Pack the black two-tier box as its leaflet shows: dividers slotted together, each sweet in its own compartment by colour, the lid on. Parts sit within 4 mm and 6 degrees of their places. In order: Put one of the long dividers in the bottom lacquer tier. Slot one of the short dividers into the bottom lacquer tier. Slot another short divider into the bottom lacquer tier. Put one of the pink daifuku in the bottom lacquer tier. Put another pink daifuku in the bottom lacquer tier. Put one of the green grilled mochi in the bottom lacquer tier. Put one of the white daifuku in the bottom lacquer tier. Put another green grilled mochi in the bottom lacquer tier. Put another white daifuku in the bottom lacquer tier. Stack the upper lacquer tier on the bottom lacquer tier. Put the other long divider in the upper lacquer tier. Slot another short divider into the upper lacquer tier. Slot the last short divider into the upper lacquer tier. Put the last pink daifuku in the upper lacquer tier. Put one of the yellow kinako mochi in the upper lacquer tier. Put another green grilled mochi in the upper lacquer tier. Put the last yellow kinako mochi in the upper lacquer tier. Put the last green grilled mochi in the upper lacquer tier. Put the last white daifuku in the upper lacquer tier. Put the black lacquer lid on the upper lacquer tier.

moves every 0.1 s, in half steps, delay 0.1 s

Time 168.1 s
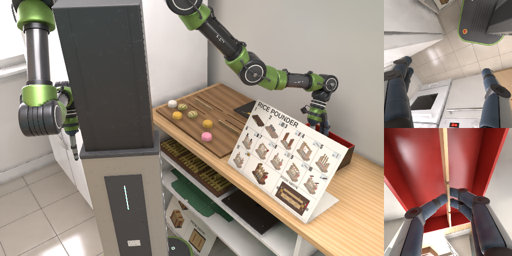C535 R633726558527596494579482559000t500492644i512507646m488507645e552642553 L380719546497597525513525404126t500575645i512426647m488426647e391640467

R490502495
R493504495
R496504498
R500504500
R501504501
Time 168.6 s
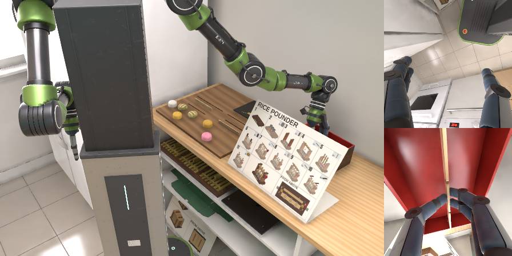C535 R632727557527596494579482559000t500492644i512507646m488507645e551643552 L380719546497597525513525404126t500575645i512426647m488426647e391640467

R501506501
R499508501
R497510500
R497510500
R497512500
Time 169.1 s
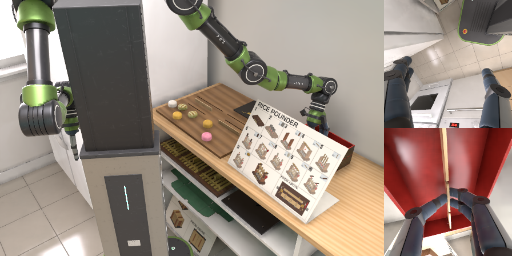C535 R632729558527596494579482559000t500492644i512507646m488507645e552642553 L380719546497597525513525404126t500575645i512426647m488426647e391640467

R497512500t500519491m500483491
R497510500t500509496i500491496m500492496
Rt500500499i500500501m500500501
Rt500499500i500502500m500502500
Rt500498500i500503500m500503500
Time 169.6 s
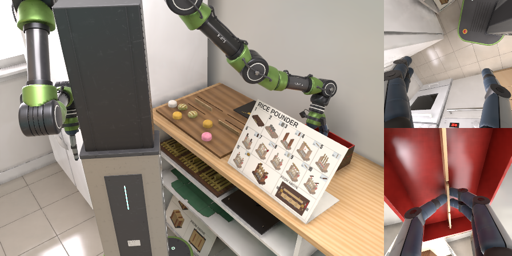C535 R632730558527596494579482559001t500490644i512509647m488509646e553641553 L380719546497597525513525404126t500575645i512426647m488426647e391640467

Rt500498500i500503499
Rt500498500
Rm500501500
Rt500498500i500502500m500502500
Rt500497501i500502501m500503501
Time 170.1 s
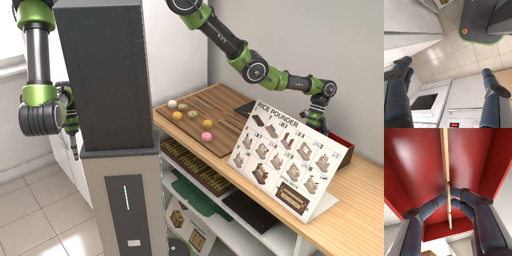C535 R632731558527596494579482559007t500488644i512512646m488512646e553641553 L380719546497597525513525404126t500575645i512426647m488426647e391640467

Ri500502501
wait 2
R499490499t500499500
R499478499
R499456499
R497438500500498500500t500498500i500503500m500503500
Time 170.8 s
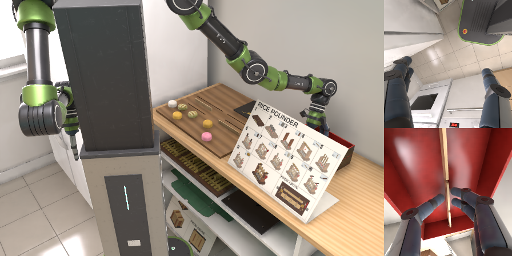C535 R632729557527596494579482559011t500485645i512513647m488513647e553641553 L380719546497597525513525404126t500575645i512426647m488426647e391640467

R500424503504490496500
R500422506508480490500i500502500m500502500
R497440511512462484500
R491462517512444478500
R478478526511426474500
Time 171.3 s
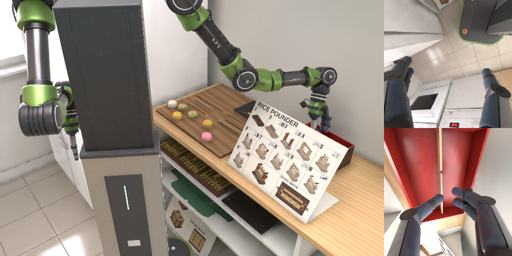C535 R633716559533595502570475567015t500483645i512516647m488516647e545648551 L380719546497597525513525404126t500575645i512426647m488426647e391640467

R466482534507414472500
R450480549500406476500
R438478562494400481500
R423480581486398494500
R412486596481398503500
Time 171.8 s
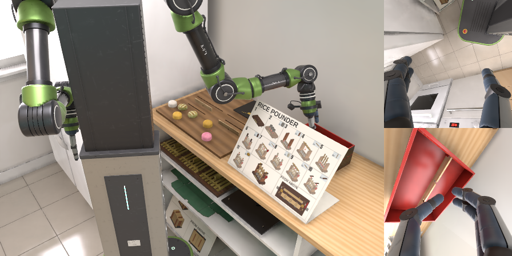C535 R623712570536589528508467594015t500483645i512516647m488516647e522659547 L380719546497597525513525404126t500575645i512426647m488426647e390640467

R400494610477400513500
R391504615474402519500
R383514612474402519500
R376522605474400516500
R373530589477398510500
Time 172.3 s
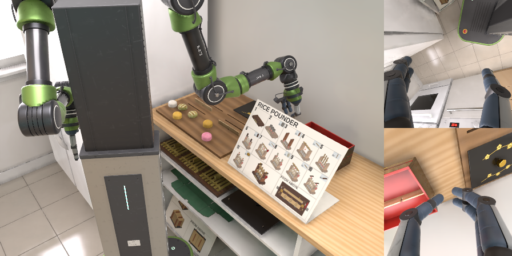C535 R604713590509596528454480586015t500483645i512516647m488516647e515661550 L380719546497597525512525404126t500575645i512426647m488426647e390640466

R372536576481398506500
R367542562484396503500
R367544553487396501500
R365546545489396499500
R365546539492396500500
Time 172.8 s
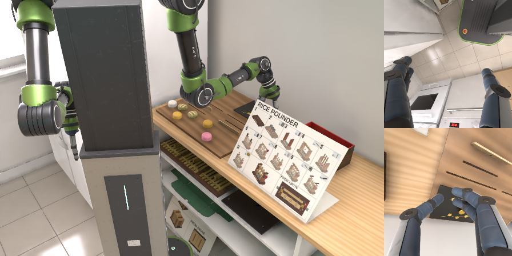C535 R575721605490599512406486531015t500483645i512516647m488516647e501664546 L380719546497597525513525404126t500575645i512426647m488426647e390640466

R363546533493398501500
R364546529493400501500
R373542524494408503500
R386538520496416501500
R404532517496430501500
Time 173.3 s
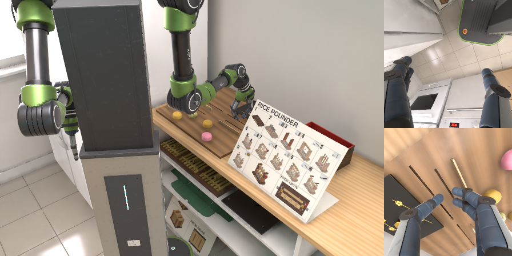C535 R549730610486599497407486467015t500483645i512516647m488516647e491665537 L380719546497597525513525404126t500575645i512426647m488426647e390640466

R420528513497442503500
R439522510499456501500
R454516506499468501500
R471510504500480500500
hold
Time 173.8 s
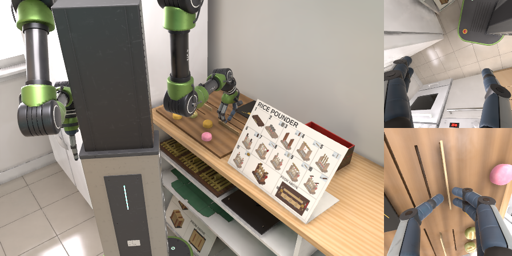C535 R537734612488599491421485440015t500483645i512516647m488516647e489665532 L380719546497597525513525404126t500575645i512426647m488426647e390640466

hold
hold
hold
R500514500
R500528497499500501500
R500538497
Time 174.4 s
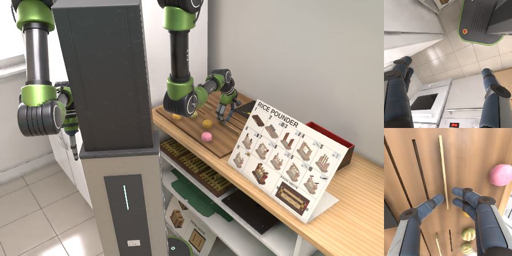C535 R536735612488599491422485439015t500483645i512516647m488516647e489665532 L380719546497597525513525404126t500575645i512426647m488426647e390640466

R500536497
R500526500
hold
hold
Rt500504500i500496500m500496500
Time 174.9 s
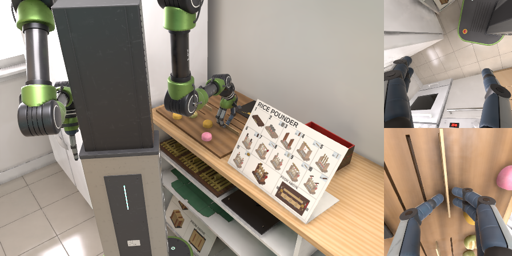C535 R537741612487599490423484439015t500483645i512516647m488516647e489665534 L380719546497597525513525404126t500575645i512426647m488426647e390640466

Ri500495500m500495500
Rt500504500i500495500m500495500
Rt500505500i500495500m500495500
Ri500495500m500495500
Rt500505500i500495500m500495500
